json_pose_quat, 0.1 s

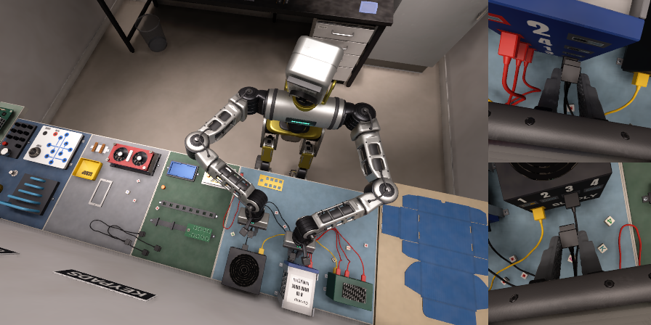R 552 -113 989, 45 -1 -90, -3 -100 0, 23. L 597 70 946, 44 -2 -90, -3 -100 1, 23. Base. Camera 597 -85 1935, -33 -12 -94, -21 98 -5
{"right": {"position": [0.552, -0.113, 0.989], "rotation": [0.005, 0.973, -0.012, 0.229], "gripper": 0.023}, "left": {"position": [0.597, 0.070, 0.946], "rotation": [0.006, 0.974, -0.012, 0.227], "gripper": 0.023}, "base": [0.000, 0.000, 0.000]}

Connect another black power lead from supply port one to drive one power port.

{"right": {"position": [0.551, -0.113, 0.989], "gripper": 0.000}, "left": {"position": [0.600, 0.070, 0.944], "gripper": 0.000}}
